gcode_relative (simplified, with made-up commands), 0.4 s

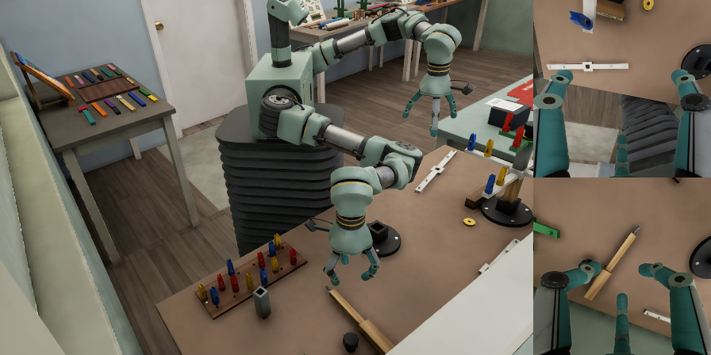R 275 -580 142, 0 0 -100, 66 75 0, 59, tips 0 -42 147, 30 18 147, -30 18 147. L 492 -44 269, 0 0 -100, 0 -100 0, 142, tips 0 82 147, 71 -41 147, -71 -41 147. Base. Camera 300 -1211 829, -25 80 -55, 97 23 -10

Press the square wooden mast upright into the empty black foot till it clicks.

T1 G91 G1 X14.6 Y-4.2 Z-19.0 A0.4 B-0.1 C-3.0 S35.1
T1 M100 (thumb) 0.0 3.6 -0.9
T1 M100 (index) -3.4 -2.0 -1.2
T1 M100 (middle) 3.4 -2.0 -1.2
